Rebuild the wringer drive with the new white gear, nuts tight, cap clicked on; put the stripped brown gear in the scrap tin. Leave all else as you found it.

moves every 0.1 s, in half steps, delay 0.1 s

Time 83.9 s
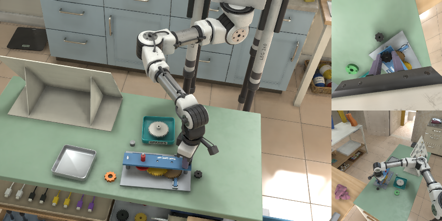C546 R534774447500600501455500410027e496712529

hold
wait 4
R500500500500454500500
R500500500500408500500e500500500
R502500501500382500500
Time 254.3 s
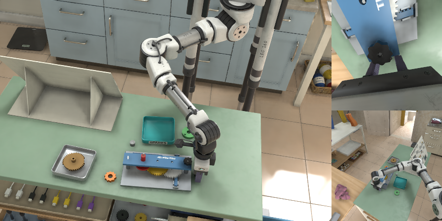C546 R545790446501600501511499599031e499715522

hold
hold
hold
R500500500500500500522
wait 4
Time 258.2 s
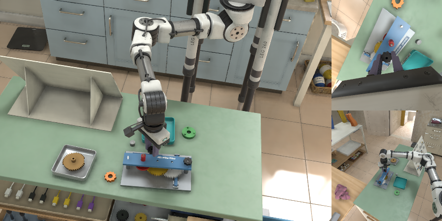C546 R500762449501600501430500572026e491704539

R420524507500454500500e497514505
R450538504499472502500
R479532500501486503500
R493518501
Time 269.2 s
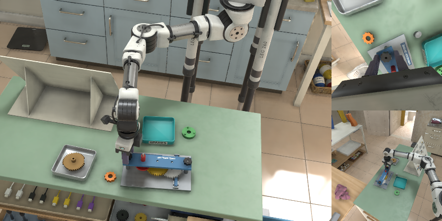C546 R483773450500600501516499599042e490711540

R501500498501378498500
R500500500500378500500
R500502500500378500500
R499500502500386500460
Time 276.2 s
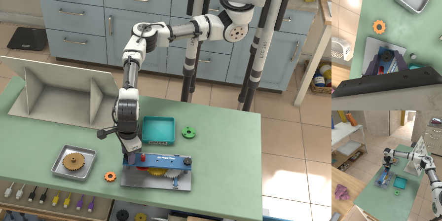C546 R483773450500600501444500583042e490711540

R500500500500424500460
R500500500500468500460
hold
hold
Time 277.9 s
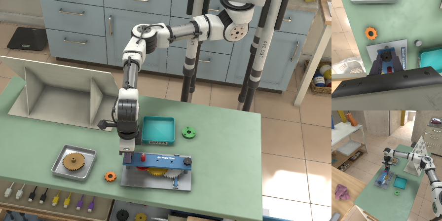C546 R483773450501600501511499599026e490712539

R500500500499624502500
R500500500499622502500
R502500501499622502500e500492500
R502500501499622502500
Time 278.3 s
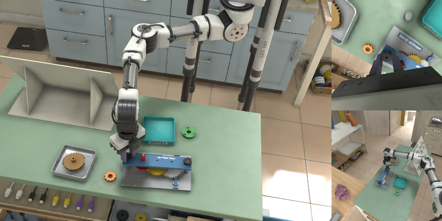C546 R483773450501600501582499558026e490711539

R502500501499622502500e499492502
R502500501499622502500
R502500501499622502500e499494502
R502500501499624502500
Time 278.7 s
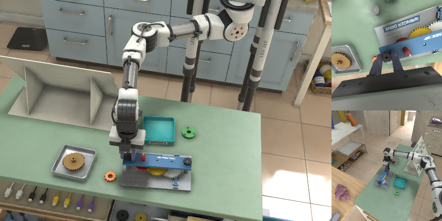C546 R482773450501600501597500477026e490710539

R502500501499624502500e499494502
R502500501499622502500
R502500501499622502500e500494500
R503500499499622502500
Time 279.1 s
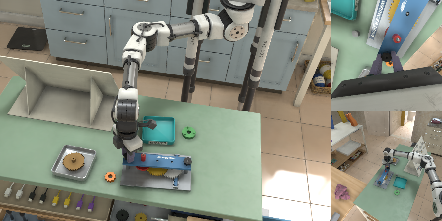C546 R482773450501600501547500412026e490709539

R503500499499622502500e500496500
R503500499499622502500
R503500499499622502500
R503500499499622502500e501490498
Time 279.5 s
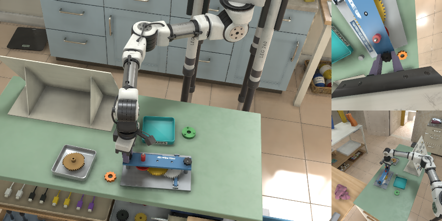C546 R482773450500600501465501406026e490709539

R503500499499622502500
R503500499499616502516
R501500498497576501500e499494502
R501500498499532502500
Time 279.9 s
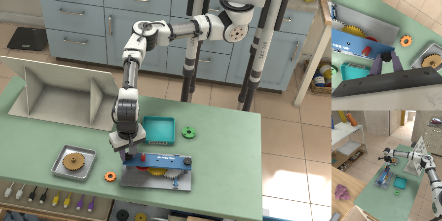C546 R482773450501600501408501460026e490708539

hold
R500500500500500500500
R500500500
hold
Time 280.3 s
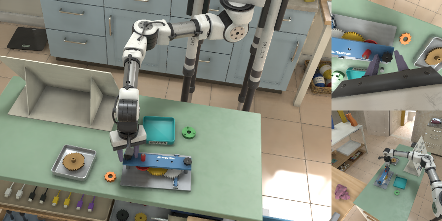C546 R483773450500600501406501466042e491707539

hold
hold
R500500500500456500500
R500500500500412500500
R500500500500388500500
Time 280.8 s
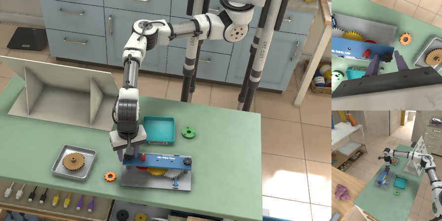C546 R483773450500600501409501458042e490708539

R500500500500388500500
R499500502502386501500
R500500500503386499500e502492497
R500502500501386498500
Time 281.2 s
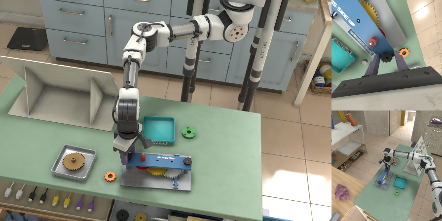C546 R483773450500600500465500406042e490710540

R500500500500386500500
R499500502500386500500e499500502
R500500500500386500500
R500500500503388499500e502496501
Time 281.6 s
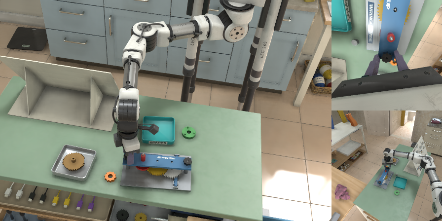C546 R483773450500600500542500409042e490710540

R500500500503388499500
R500498500500386500500e499502497
R500500500500386500500
R500500500500386500500
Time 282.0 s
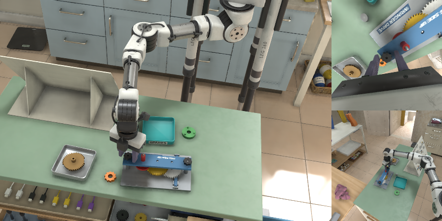C546 R483773450500600501594500465042e490710539

R500502500502386501500e501498498
R501500498500386500500
R500500500500386500500e499496497
R500500500501388498500
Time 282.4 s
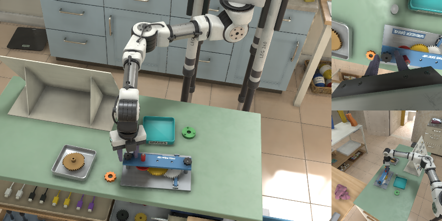C546 R483773450500600501591500542042e490710540

R500500500502388501500
R500502500500386500500e501500498
R500500500500386500500
R497498501500386500500e499498497
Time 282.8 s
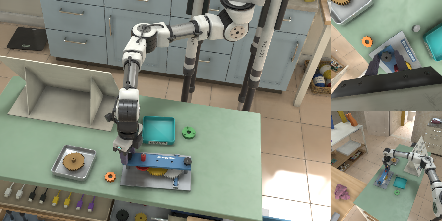C546 R483773450500600501535499594042e490711539

R500496500500394500460
R500500500500430500460
R502504501500470500460
hold
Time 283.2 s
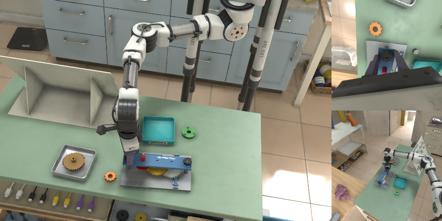C546 R483773450500600500468500595042e490711540

R500500500500500500471
hold
hold
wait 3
R500500500500544500500
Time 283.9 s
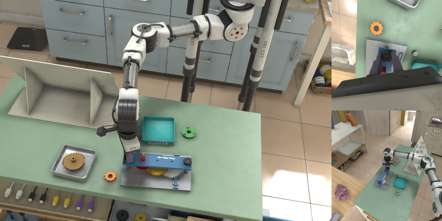C546 R483773450500600501465500594026e490711540

R500500500500588500500
R500500500500612500500
R500500500500612500500e501486498
R500500500500614500500
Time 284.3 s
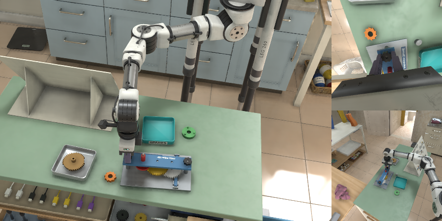C546 R483773450500600501512499599026e490712539

R500500500499614502500
R500500500499614502500e499498502
R500500500499614502500
R500500500499614502500e499494502
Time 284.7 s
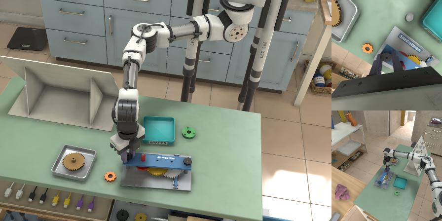C546 R483773450501600501579499562026e490711539

R500500500499614502500
R502500501499614502500e499494502
R502500501499614502500
R502500501499612502500e499494502
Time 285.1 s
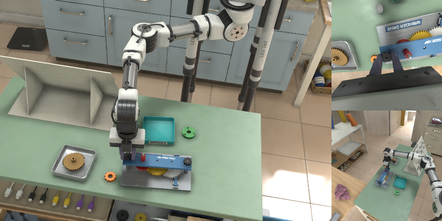C546 R482773450501600501599499487026e490710539

R502500501499612502500
R502500501500614500500e500494500
R502500501500614500500
R502500501500614500500e500494500
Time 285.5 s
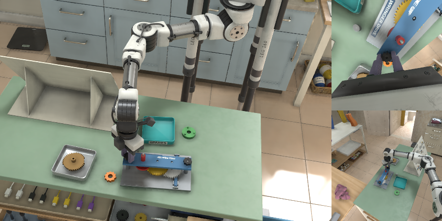C546 R482773450501600500561500421026e490710539

R503500499500612500500
R503500499500614500500e500496500
R503500499499614502500
R503500499499614502500e500494500
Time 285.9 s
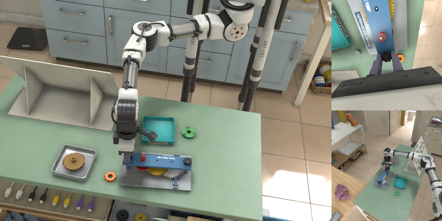C546 R482773450501600501488501401026e490709539

R503500499499612502500
R503500499499612502500e500494500
R503500499499606502516
R501500498499570502500
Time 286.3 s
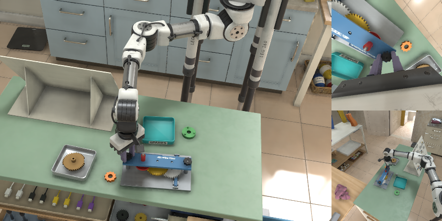C546 R482774450501600501421501438026e490709539

R502500497499530502500
hold
R500500500
hold
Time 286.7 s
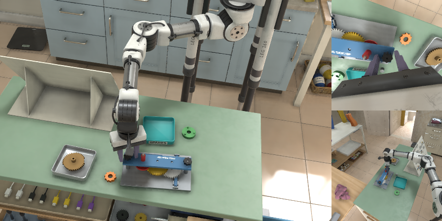C546 R483774450500600501406501466042e490709539

hold
hold
R500500500500456500500e500496500
R500500500500412500500
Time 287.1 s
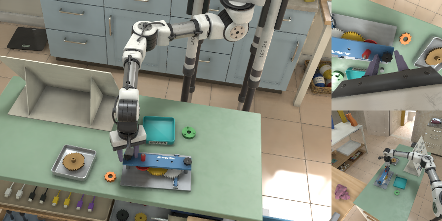C546 R483773450500600501406500465042e490709539

R500500500501388498500e500500500
R500500500501388498500
R500500500500386500500
R500500500500386500500e499502502
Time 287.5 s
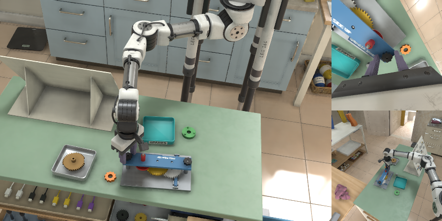C546 R483773450500600501448501415042e490709539

R500500500500386500500
R500500500503388499500
R502500501503386499500e501502498
R500500500500386500500
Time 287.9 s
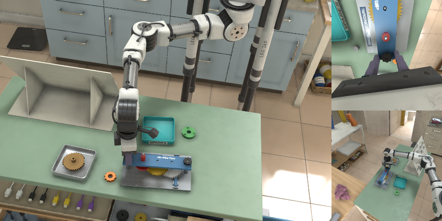C546 R483774450500600501523501403042e490710540

R500500500500386500500e500496500
R500500500501388498500
R500498500500386500500
R500498500500386500500e499502502
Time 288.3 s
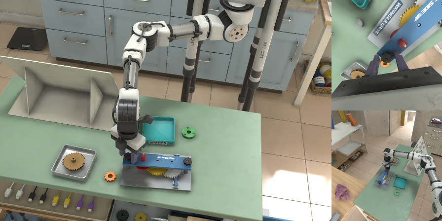C546 R483774450500600501585500448042e490710539

R500502500502386501500
R500502500502388501500e501496498
R500502500501386498500
R500498500501386498500e500498500
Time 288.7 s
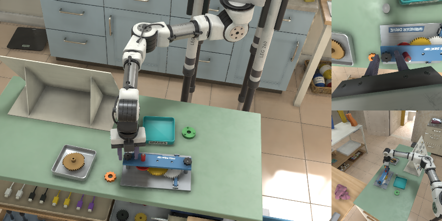C546 R483774450500600501597500523042e490710539

R500498500500386500500
R500500500500386500500
R500502500500386500500e500502500
R501500498500388500500
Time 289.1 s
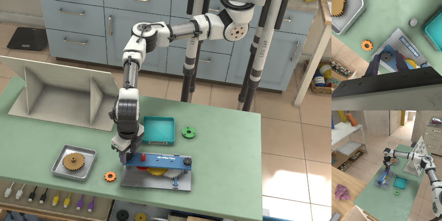C546 R483773450500600501552499585042e490711540

R500500500500388500500e500496500
R500498500500394500460
R500500500500430500460
R500502500500470500460
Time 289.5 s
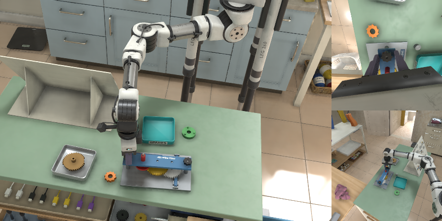C546 R483773450500600501478500598042e490711540

hold
R500500500500500500472
hold
hold
hold
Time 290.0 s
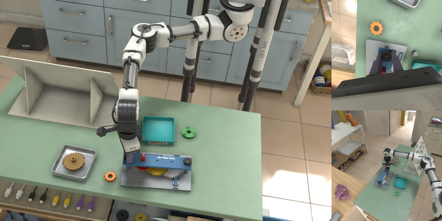C546 R483774450501600501466500594026e490711540

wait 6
R501500498500542500500
R501500498500586500500
R501500498500610500500
R501500498500610500500
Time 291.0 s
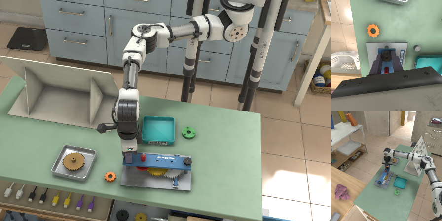C546 R483774450501600501492499600026e490712539

R501500498499610502500
R500500500499612502500e500480500
R500500500499612502500
R502500501499612502500
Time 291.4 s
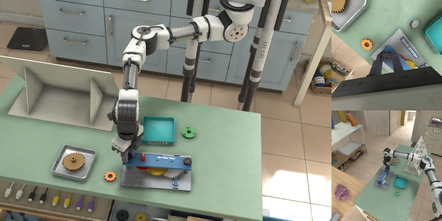C546 R483774450501600501563499577026e490712539

R502500501499610502500
R502500501499610502500
R502500501499612502500
R502500501499612502500e500480500
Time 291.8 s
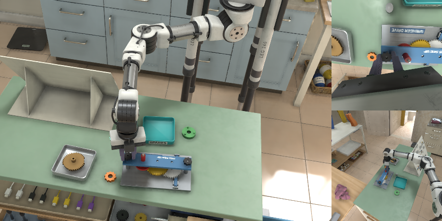C546 R483774450501600501599499512026e490712539

R502500501499612502500
R503500499500610500500
R504500500500610500500e500498500
R504500500500610500500
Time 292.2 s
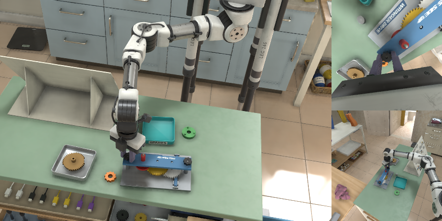C546 R482774450500600501579500439026e490710539

R504500500500612500500
R504500500500612500500
R505500498500612500500
R505500498500608500500e502484501
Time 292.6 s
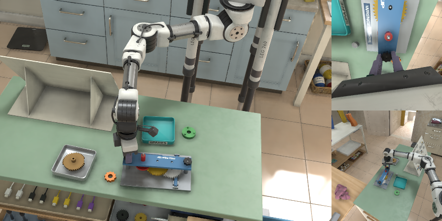C546 R482774450500600501514501401026e490711539

R504500498499590502500
R504500498499570502500
R504500498497560501500
R504500498497558501500
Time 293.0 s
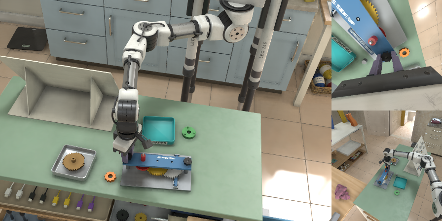C546 R482774450500600502453501412026e490709539

R504498498497558501500e499496502
R504498498497556501500
R504498498499556502500
R503498499499554502500
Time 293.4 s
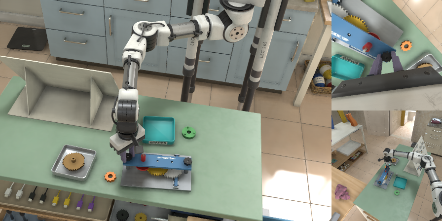C546 R482774450500600501422501437026e490709539

R503498499499536502500e500494500
hold
hold
hold
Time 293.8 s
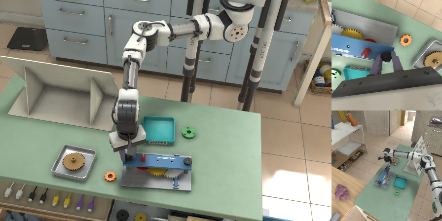C546 R483774450501600501409501460026e490708539

R500500500500500500500
hold
hold
hold
R500500500500500500516
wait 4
